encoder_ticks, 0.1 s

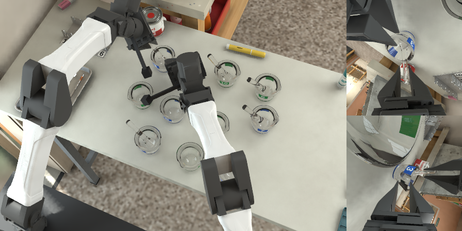R joints 37 74 39 6 91 80, 623 174 46, 71 51 -48, 27 43 86, 29. L joints 3 51 55 39 91 47, 652 239 82, 58 -1 -81, -57 71 -41, 21. Camera 53 -174 1041, 38 24 -89, 40 -91 -7
2470,2895,2487,2111,3088,2958,29,2084,2627,2670,2491,3087,2585,21

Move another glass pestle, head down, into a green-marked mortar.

2470,2895,2487,2111,3088,2958,29,2084,2628,2666,2491,3088,2585,21
